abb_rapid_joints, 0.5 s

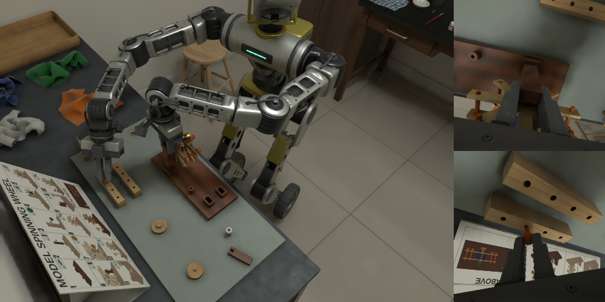R joints 82 31 -80 62 81 -62 -1, 661 -171 71, 43 26 -86, -53 85 -1, 11. L joints 94 -2 -81 60 88 -99 50, 499 -52 144, 3 0 -100, -23 -97 -1, 25. Torso joints 304. Base. Camera 944 473 938, -52 -36 -77, -59 81 2
T_ROB_R: MoveAbsJ [81.9,30.5,-79.8,62.4,80.9,-61.8,-0.9], vmax, fine, tool0;
T_ROB_R: g_MoveTo 10.7;
T_ROB_L: MoveAbsJ [94.1,-2.2,-80.5,60.3,87.5,-99.3,49.5], vmax, fine, tool0;
T_ROB_L: g_MoveTo 24.9;
Set_torso [304.3];
Set_base [0.0,0.0,0.0];

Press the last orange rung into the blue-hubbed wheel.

T_ROB_R: MoveAbsJ [85.1,31.1,-80.7,63.3,82.7,-63.5,-0.3], vmax, fine, tool0;
T_ROB_R: g_MoveTo 0.0;
T_ROB_L: MoveAbsJ [93.9,-2.5,-80.6,59.9,87.9,-99.6,49.1], vmax, fine, tool0;
T_ROB_L: g_MoveTo 0.1;
